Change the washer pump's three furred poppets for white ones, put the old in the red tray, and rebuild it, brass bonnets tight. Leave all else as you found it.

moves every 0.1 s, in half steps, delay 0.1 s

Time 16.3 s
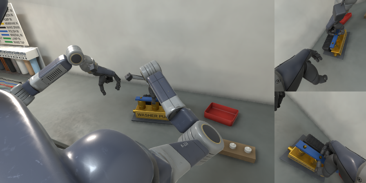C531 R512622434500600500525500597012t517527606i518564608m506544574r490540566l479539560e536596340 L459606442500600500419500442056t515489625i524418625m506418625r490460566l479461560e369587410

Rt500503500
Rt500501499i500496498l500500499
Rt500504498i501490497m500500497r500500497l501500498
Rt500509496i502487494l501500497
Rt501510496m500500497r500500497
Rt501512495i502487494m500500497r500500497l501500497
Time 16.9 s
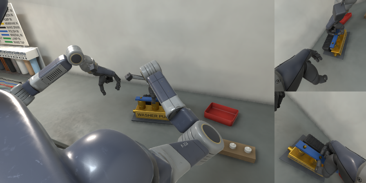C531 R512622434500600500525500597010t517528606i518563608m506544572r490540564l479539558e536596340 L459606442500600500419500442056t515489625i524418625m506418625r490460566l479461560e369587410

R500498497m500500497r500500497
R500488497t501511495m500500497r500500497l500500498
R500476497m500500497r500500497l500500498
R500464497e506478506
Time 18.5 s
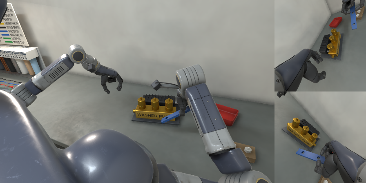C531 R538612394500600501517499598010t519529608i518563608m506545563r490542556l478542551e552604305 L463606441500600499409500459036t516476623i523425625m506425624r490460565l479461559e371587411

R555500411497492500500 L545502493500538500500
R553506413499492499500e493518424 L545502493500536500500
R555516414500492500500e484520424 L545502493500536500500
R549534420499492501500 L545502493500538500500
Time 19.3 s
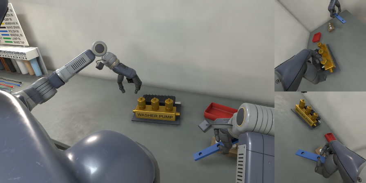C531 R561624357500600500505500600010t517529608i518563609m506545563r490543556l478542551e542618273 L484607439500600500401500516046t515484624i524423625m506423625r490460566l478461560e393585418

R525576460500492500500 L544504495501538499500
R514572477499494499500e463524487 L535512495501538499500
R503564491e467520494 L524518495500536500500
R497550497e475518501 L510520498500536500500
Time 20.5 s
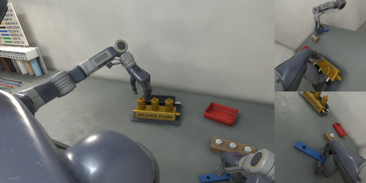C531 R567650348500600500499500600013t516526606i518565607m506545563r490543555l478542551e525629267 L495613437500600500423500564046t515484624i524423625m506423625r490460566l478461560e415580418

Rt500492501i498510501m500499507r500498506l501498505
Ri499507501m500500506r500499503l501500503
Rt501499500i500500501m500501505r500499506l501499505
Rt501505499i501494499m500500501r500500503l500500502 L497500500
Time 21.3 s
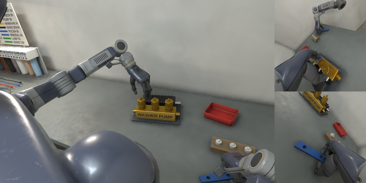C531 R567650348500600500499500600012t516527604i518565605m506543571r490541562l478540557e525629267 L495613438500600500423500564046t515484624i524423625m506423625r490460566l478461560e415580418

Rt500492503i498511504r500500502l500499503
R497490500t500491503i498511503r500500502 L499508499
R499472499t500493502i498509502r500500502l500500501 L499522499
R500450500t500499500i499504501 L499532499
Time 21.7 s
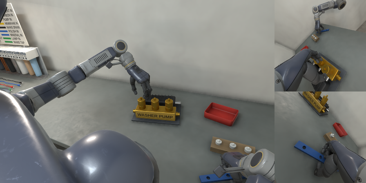C531 R567650348500600500499500600022t517521607i516573608m506543574r490541564l479539559e526629267 L495613438500600500423500564046t515484624i524423625m506423625r490460566l478461560e415581418

R497434500t500502500i500498500 L499536499
R496428499t500503499i501496499 L497534497t500491500i500508500m500508500
R497428500i501496499 L497532497t500488500i500512500m500512500
R499434499e542466499 L497522500t500492500i500508500m500508500
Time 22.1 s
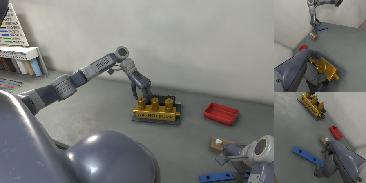C531 R567637348500600500499500600023t517520607i516574608m506543574r490541566l479539560e533624268 L495621438500600500423500564042t515482624i524425625m506425625r490460566l478461560e414585417

R499446499i500499500 L499510499t500492498i499501499m500501498r500500499l501500499
R499464499 Lt502476493i498506497m500507496r500500497l501500497
R497484500 Lt504462485i498514495m499515493
Lt504462484i498516495m499516493r500500497l501500497
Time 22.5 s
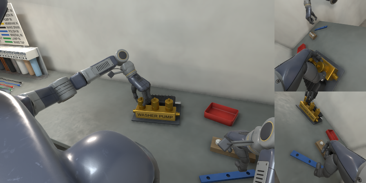C531 R567625348500600500499500600021t517521606i517572608m506543574r490541566l479539560e540618268 L495624438500600500423500564031t516477624i523432625m506430624r490460565l479461558e414586416

Lt504460483i498520494m499520492r500500497
Lr500500497l500500498
R501500499 Lr500500497l500500498
Lr500500497l500500498
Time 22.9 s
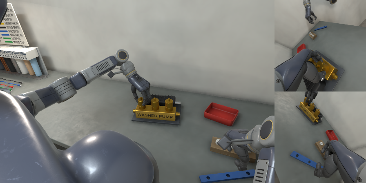C531 R566625348500600500499500600021t517521606i517572608m506543574r490541566l479539560e540618268 L495624438500600500423500564029t516475624i523432625m505431624r490460561l479461555e414586416

Rt501498504i500504506m500500504
Rt502490513i501514515m499503520 Lr500499498l500499498
Rt500479517i503525516m498525542
Rt498472512i504523509m499549543
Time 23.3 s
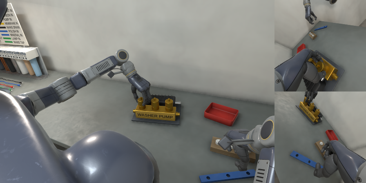C531 R567625348500600500499500600028t518518612i517579616m506543582r490541566l479539560e540618268 L495624438500600500423500564029t516476624i523433625m505431624r490460558l479460553e414586416

Rt498478503i506516501m501556526 Lt503460483r500499499l500499499
Rt498488499m502537507
Rm501517500
Lt503460482m501519493r499499499
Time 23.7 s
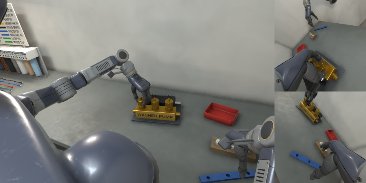C531 R567625348500600500499500600096t516490623i523605625m506601626r490541566l479539560e540618268 L495624438500600500423500564029t515476624i523433625m505431624r490459557l478459551e414586416

hold
Lt503462484i498517494m500517493r499498499
Lt502463485i498517495m499517493
Lt502465486i498516495m499516494
Rt500513501i500489501m500492500 L500500497500488500500t501467487i498515495m499515494e492500503
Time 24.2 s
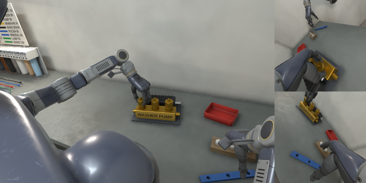C531 R567625348500600500499500600096t515488623i523605624m506606626r490541566l479539560e540618268 L495624438500600500423500563029t516476624i524433625m506431625r490457556l478459551e414586416

Rt500517502i500485501m500489500 L500500497500466500500t501468489i498514496
Rt500514501i500487500m500489500 L500500497499450499500m499515495
Rt500511500i500489500m500489500 L501500499499446499500t505469489
Rt500511500i500488500m500488500 L501500501500434500500i498511496e452514498
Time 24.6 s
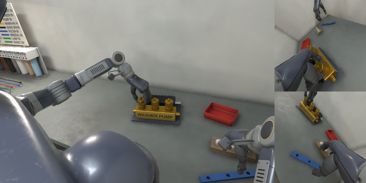C531 R567625348500600500499500600072t515504625i523589625m506594626r490541566l479539560e540618268 L495624437500600500409500541029t509476624i524434624m506430625r490457556l478459551e407589416

Rt500512500i500488500m500488500 L501500501500418500500t512470490i498510497
Rt500510500i500488500m500488500 L500498503501408499500e460518492
Rt500509500i500489500m500488500 L500498503501404499500t516471491i497509498
Rt500509500i500495500m500488500 L500500500500406500500t513471491i497510497m500515495
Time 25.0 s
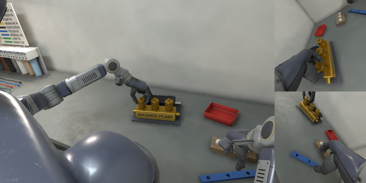C531 R567625348500600500499500600043t515518625i523574626m506578626r490541566l479539560e540618268 L495624438500600500402500480029t511475624i525433625m505430625r490457556l478459551e397593415

Rt500503500i500496500m500494500 L500500497500406500500t508469489i497513496m500514494
Rt500504500m500496500 L498500496500402500500e541494503
Rt501506498i500495499m500496498l500500499 L500500494500398500500
Rt500501500i500499500m500499500l501500500 L501500496500394500500t504469488i497517495m501515494e583488500
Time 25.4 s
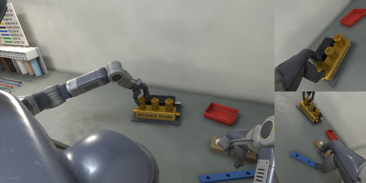C531 R567625348500600500499500600029t515525625i523568626m506569626r490541566l479539560e540618268 L495624438500600500441500419029t517475624i524431625m505431625r490457556l478459551e401593415

Rt500499500l501500500 L500500497499392501500t504467487i497518494m501516493
Rt500498500 L500500497499392501500
L500500497499394501500e606484474
L498500496500398503500
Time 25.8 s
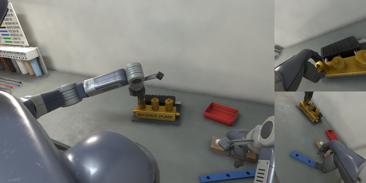C531 R567625348500600500499500600027t515525624i523567625m506568626r490541566l479539559e540618268 L495624438501600500518500402029t516475624i524432625m505431625r489457556l478459551e420591413

L498500496500420503500e573464479
L498500496499460501500
hold
hold
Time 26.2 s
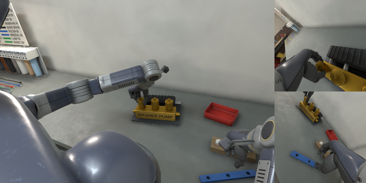C531 R567625348500600500499500600027t515525624i523567626m506568626r490541566l479539559e540618268 L495624438500600501561500421029t516474624i525431625m505431625r489457556l478459551e435586409

hold
Lt504466486i497519494m501517493
L497500497500498500500
R496498499
hold
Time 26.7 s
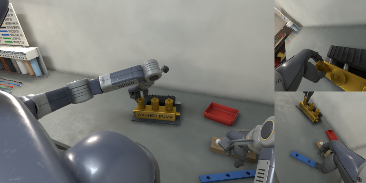C531 R567625348500600500499500600027t515525624i523567626m506568626r490541566l479539559e540618268 L495624438500600501561500421029t516474624i525431625m506431625r489457556l478459551e435586409

R496500502
R497500500 Lt503467487
hold
Lt503473491i496515496m500514495
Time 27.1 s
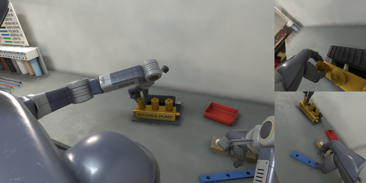C531 R566625348500600500499500600027t515525624i523567626m506568626r490541566l479539559e540618268 L495624438500600500562500421029t516474624i525432625m506431625r489457556l478459551e435585409

Lt501489498i498506499m500505499
Lt500501500i500499500m500499500
Lt500502500i501498500m500498500
L497502497500504500500t500503500i500498500m500498500
R497498500 L499500499500536500500t500504500i500497500m500497500
L497498500499572499500t500506500i499495500m500495500r500501502l500501503e434504528
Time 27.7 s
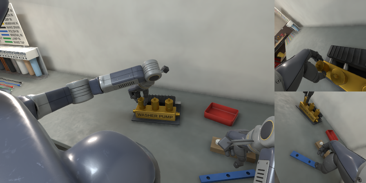C531 R567625348500600500499500600027t515525624i523567626m506568626r490541566l479539559e540618268 L495624438500600500561500420035t516477624i526428625m506427625r489457556l478459551e435586409

L494496500500590500500t499504500m500495499r500502506
L494496500500594500500i499499500m500498500r500501504l501503504e409506526
L496498499500594500500m500501500l501501504
L499498499500594500500i499501500r501502504l501500504e413504513
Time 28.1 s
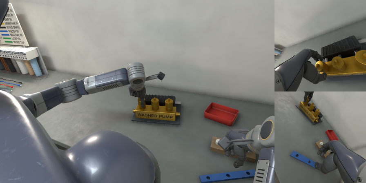C531 R566625348500600500499500600027t515525624i523567626m506568626r490541566l479539559e540618268 L495624438500600500501500400045t516482624i525424625m506422625r490459560l478460555e418587415

L499496499499594499500
L497496500500594497500r500501503l500500502
L496496502500592497500r500500502e442508497
L496496502500590500500
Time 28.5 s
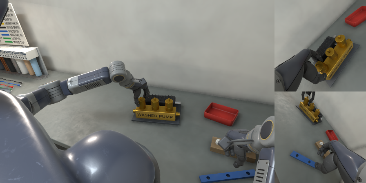C531 R567625348500600500499500600027t515525624i523567626m506568626r490541566l479539559e540618268 L495624437499600500434500425044t515482624i524424625m506424625r490461564l479461559e400589417

L497496503500588500500r500499501e482490502
L499498501499588499500
L499498501499588499500
L499498499501588499500
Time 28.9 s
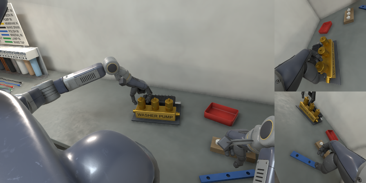C531 R566625349500600500499500600027t515525624i523567626m506568626r490541566l479539559e540618268 L495623438499600500401499483044t515482624i524424625m506424625r490460566l478461559e396588417

L499498499501592499500t500495500i500505500m500505500
L499498499500594500500e582468504
L498498496500574500500i500505500m501504500
L498496496501536499500t500501500i500501500m501501500
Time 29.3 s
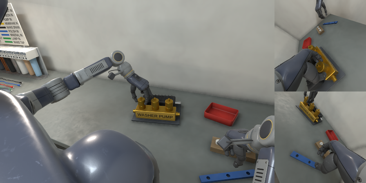C531 R566625349500600500499500600027t515525624i523567626m506568626r490541566l479539559e540618268 L495623438500600500417500556036t516479624i524429625m506428625r490460566l478461559e412584417

L499498499500486500500t500491498i499504499m500504499r500500499
L497498500501436501500t501476494i499510497m499509497r500500497l501500498
L496498499501408501500t503463487i498516495m499515494e421524499
L497496497501404499500t503468489r500500497l501499497
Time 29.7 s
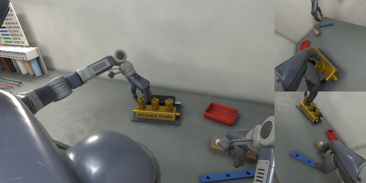C531 R567625349500600500499500600027t515525624i523567626m506568626r490541566l479539559e540618268 L495623438499600500410499544031t515478624i523432625m506431625r490460565l479461559e407586417

L500496497499408499500i498516496m500515495r500500497
L500496497499412499500t504472491i498515496r500500497l500500498
L499496499500412500500t504475493i499513497m500513496r500500497l500500498
L499498499500412500500t504480495i499510498m499510497l500500498
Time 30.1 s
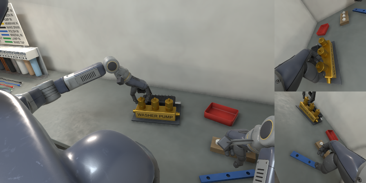C531 R566625349500600500499500600027t515525624i523567626m506568626r490541566l479539559e540618268 L495623438500600500403500475030t514476624i523432625m506431625r490460561l479460555e395588417

L497498497500408500500t504484496i499508498m499508497r500499497l500499498
L497498497500404503500t504489498i499505499m500506498l500499498
L497498497500398503500t503493499i499505499m500505499l500499498e582488501
L497498497500392503500m500507498r499499499e595482497
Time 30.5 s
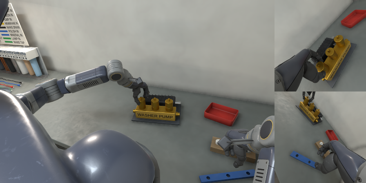C531 R566625349500600500499500600027t515525624i523567626m506568626r490541566l479539559e540618268 L495623438500600500442500419031t515476624i524431626m506430625r491459558l479459553e401586418

L497498497500390503500t503491498i499507498l500499499
L497500497500390503500t502490498r499499499
L498500496499390501500t502489497m500508497r500499499e610492467
L497498494499404501500t501492499i499505499m500505499
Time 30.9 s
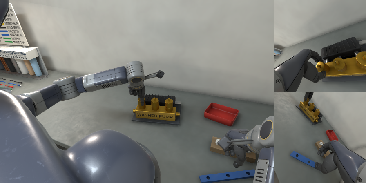C531 R567625349500600500499500600027t515525624i523567626m506568626r490541566l479539559e540618268 L495623438501600500520500402031t516477624i524431625m506430625r490458556l478458551e423584415

L497498494500444503500t501498500i500501500m500501500r500500501
L497498494500494503500t500501500i500499500m500499500
L496500496499546501500t500503500i500498500m500498500
L496500496499580501500t500504500i500497500m500497500e428504528
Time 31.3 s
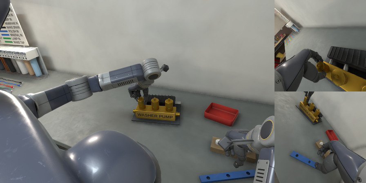C531 R567625349500600500499500600027t515525624i523567626m506568626r490541566l479539559e540618268 L496622438501600501558500419033t516477624i524429626m506428626r490458557l478458551e434583410

L496498496500592500500t500505500i500496500m500496500r500501501l500501501
L497498497500594500500t500503500i500496500m500496500r500500502e411504523
L497500500500594500500i500498500m500499500r500501506l500501503
L497500500500594500500l501502506e413506510
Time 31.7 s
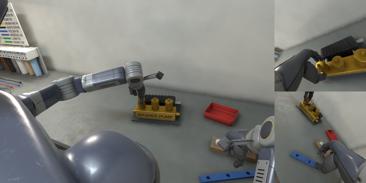C531 R566625348500600500499500600027t515525624i523567626m506568626r490541566l479539559e540618268 L495623438500600500495500400043t516482624i524425626m506424626r490459558l478459552e416584416

L496498499500594500500r500500504l501501504
L497496500500594500500t499500500r500500502l500500503
L497498500499592499500r500500502l500500502e450508497
L497500500499590499500e465496499
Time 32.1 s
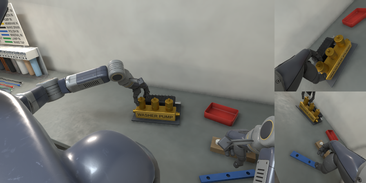C531 R566625348500600500499500600027t515525624i523567626m506568626r490541566l479539559e540618268 L495623437499600500430500429043t515482624i524424626m506424626r490459564l478460557e399586418

L499498501499588499500r500500502
L499498501499586499500r500501501l501500501
L499498501500588500500
L499500499501590499500t500498500i500503500m500503500e550494503
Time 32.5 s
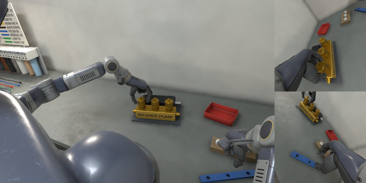C531 R566625349500600500499500600027t515525624i523567626m506568626r490541566l479539559e540618268 L495623438499600500401499488043t515482624i524424626m506424626r490459566l478460559e396587417

L499500499500592500500t500495500i500506500m500506500
L499498499500592500500i500506500
L500496497500564497500t500496500i500505500m500504500l500501500
Li499502499m500502499
